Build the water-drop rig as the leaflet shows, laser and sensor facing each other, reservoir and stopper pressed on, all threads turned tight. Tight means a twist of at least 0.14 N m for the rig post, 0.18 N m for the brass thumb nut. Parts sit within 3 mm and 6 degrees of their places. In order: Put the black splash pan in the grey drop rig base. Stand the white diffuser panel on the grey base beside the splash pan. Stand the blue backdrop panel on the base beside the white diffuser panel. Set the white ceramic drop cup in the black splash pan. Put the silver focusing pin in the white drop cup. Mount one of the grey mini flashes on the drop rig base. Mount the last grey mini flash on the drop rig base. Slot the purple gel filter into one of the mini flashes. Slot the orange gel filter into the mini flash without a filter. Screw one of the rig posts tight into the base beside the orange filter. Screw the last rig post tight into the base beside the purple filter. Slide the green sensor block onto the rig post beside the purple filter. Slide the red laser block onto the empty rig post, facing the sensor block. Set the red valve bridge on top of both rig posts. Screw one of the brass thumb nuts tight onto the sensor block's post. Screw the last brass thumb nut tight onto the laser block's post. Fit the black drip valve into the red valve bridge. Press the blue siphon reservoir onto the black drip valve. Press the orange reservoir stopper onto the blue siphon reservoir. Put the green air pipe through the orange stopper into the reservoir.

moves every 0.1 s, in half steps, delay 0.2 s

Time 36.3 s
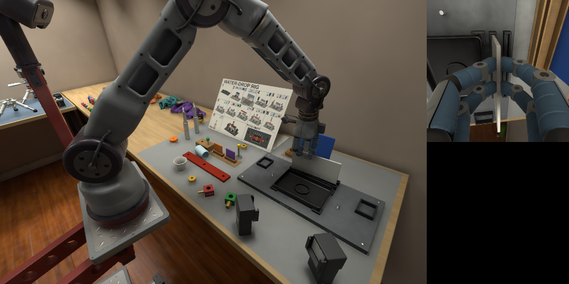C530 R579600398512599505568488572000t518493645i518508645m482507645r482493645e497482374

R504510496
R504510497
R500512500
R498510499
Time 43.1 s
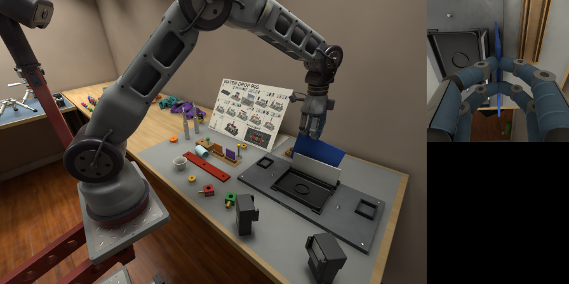C530 R583584404506600497570499572000t519495646i518509646m482506645r482496644e497483378

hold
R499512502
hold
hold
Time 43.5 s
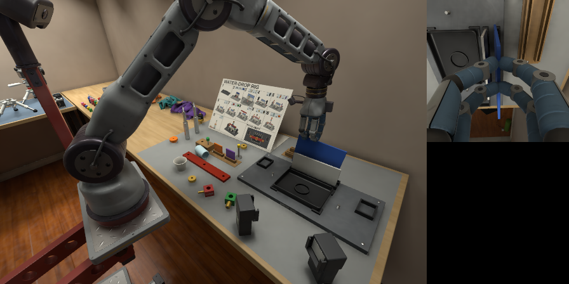C530 R583585403507600495570499572000t519495646i518509647m482506644r482496643e497483379

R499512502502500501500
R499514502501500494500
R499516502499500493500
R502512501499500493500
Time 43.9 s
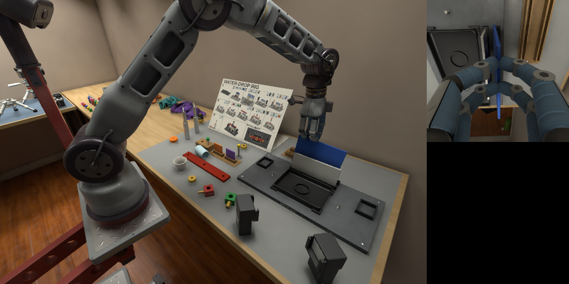C530 R583586403509599494570498572000t519495646i518509647m482506645r482496643e496482379

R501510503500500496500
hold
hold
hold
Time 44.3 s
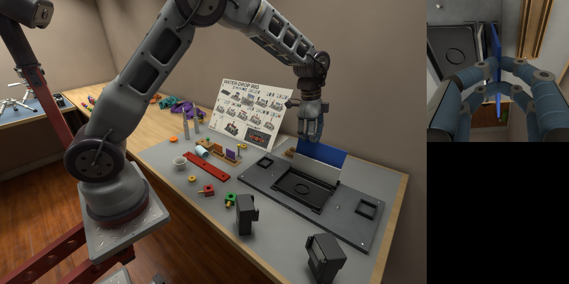C530 R583587403516598492569495572000t519495646i518509647m482506645r482496643e494481379

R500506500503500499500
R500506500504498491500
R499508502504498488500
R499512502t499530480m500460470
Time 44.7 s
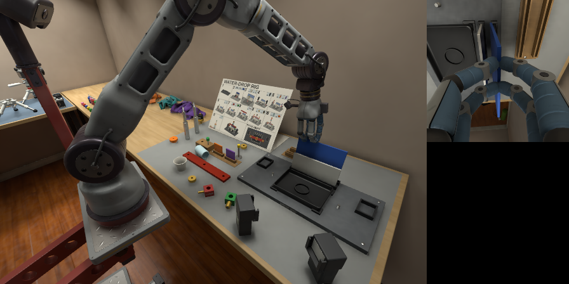C530 R583587403519598493568492572000t519495645i518509647m482506645r482496643e493479379

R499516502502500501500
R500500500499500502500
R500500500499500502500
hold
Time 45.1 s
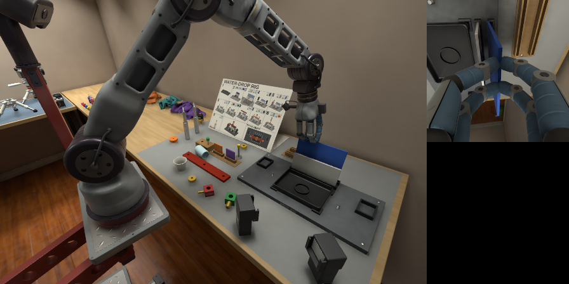C530 R583587403522597493568490573000t518495645i518509647m482506645r482496644e492478379

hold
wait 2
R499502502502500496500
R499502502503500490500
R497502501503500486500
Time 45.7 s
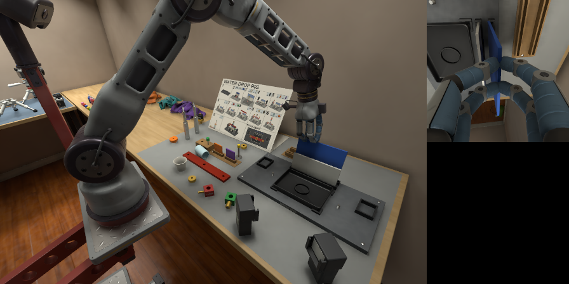C530 R583587403522597493568490573000t518495645i518509647m482506645r482496644e492478379

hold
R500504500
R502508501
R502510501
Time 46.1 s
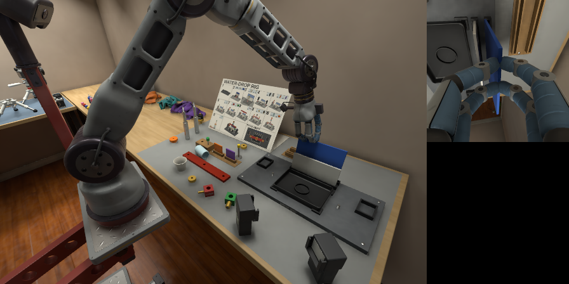C530 R583587403528596495567484573000t518496645i518509647m482506645r482496644e490476378

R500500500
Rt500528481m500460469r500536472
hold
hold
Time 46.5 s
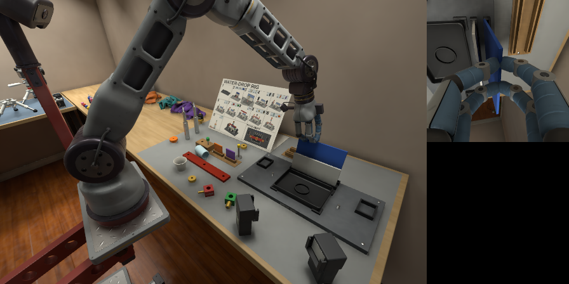C530 R583587403528596495567484573000t518496645i518509647m482506645r482496644e490476378

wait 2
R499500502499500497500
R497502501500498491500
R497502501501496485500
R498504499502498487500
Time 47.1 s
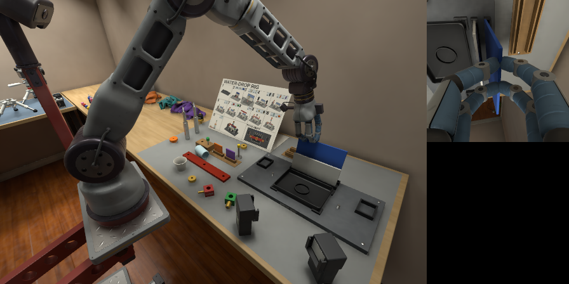C530 R583587404529595495567483573000t518496645i518509647m482506645r482496644e489476378

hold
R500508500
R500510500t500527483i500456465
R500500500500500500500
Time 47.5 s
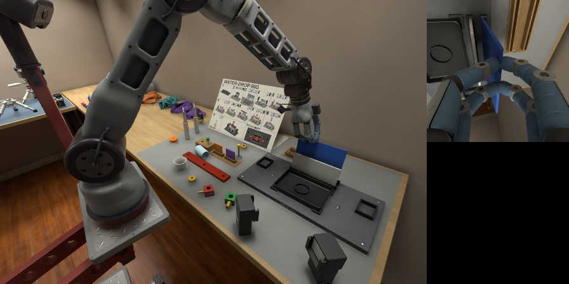C530 R583587404535593497564478573000t518496645i518510647m482506645r482496643e487474378

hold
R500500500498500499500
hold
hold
